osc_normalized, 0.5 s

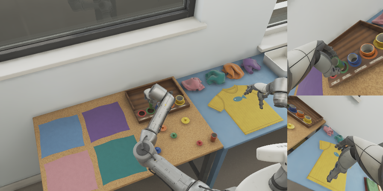R 549 -331 207, 0 0 -100, 100 0 0, 104, tips 9 -10 133, 25 112 135, 7 113 135, -11 113 131. L 832 178 111, -1 0 -100, -100 0 1, 32, tips 14 -26 134, 26 -74 135, 7 -74 135, -11 -47 60. Base. Camera -161 619 1338, 64 -25 -73, -38 -93 -2

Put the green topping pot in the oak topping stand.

[0.000, 0.000, 0.000, 0.000, 0.000, 0.000, -1.00, 0.000, 0.000, 0.000, 0.000, 0.000, 0.000, 0.000, 0.000, 0.000, 0.000, 0.000, 0.000, 0.043, 0.029, -0.177, 0.000, 0.000, 0.000, 0.66, 0.000, -0.006, -0.001, 0.000, 0.000, 0.000, 0.000, 0.000, 0.000, 0.000, 0.000, 0.000, 0.000, 0.000, 0.000]
